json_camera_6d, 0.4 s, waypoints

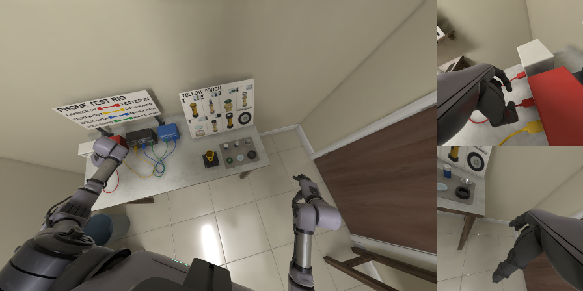R 377 215 715, 0 36 93, 30 -89 35, 96, tips 15 -12 123, 26 105 124, 5 106 125, -16 106 122, -40 102 103. L -636 70 844, -8 20 98, 89 -43 16, 11, tips 15 -28 108, 23 -65 110, 5 -44 74, -11 -40 66, -27 -37 59. Base. Head 17 69. Camera 876, 0 -36 -93
{"right": {"position": [0.377, 0.215, 0.715], "rotation": [-0.955, -0.276, 0.105, 0.295, -0.889, 0.349], "gripper": 0.096, "thumb": [0.015, -0.012, 0.123], "index": [0.026, 0.105, 0.124], "middle": [0.005, 0.106, 0.125], "ring": [-0.016, 0.106, 0.122], "little": [-0.040, 0.102, 0.103]}, "left": {"position": [-0.636, 0.070, 0.844], "rotation": [-0.452, -0.881, 0.140, 0.888, -0.431, 0.159], "gripper": 0.011, "thumb": [0.015, -0.028, 0.108], "index": [0.023, -0.065, 0.110], "middle": [0.005, -0.044, 0.074], "ring": [-0.011, -0.040, 0.066], "little": [-0.027, -0.037, 0.059]}, "base": [0.000, 0.000, 0.000], "head": [0.300, 1.198]}

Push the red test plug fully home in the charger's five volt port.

{"right": {"position": [0.377, 0.214, 0.715], "rotation": [-0.955, -0.276, 0.107, 0.296, -0.889, 0.349], "gripper": 0.096, "thumb": [0.015, -0.012, 0.123], "index": [0.026, 0.105, 0.124], "middle": [0.005, 0.106, 0.125], "ring": [-0.016, 0.106, 0.122], "little": [-0.040, 0.102, 0.103]}, "left": {"position": [-0.712, 0.078, 0.855], "rotation": [-0.452, -0.881, 0.139, 0.888, -0.430, 0.161], "gripper": 0.011, "thumb": [0.015, -0.028, 0.108], "index": [0.022, -0.065, 0.110], "middle": [0.005, -0.044, 0.074], "ring": [-0.011, -0.040, 0.066], "little": [-0.028, -0.037, 0.059]}, "base": [0.000, 0.000, 0.000], "head": [0.299, 1.197]}
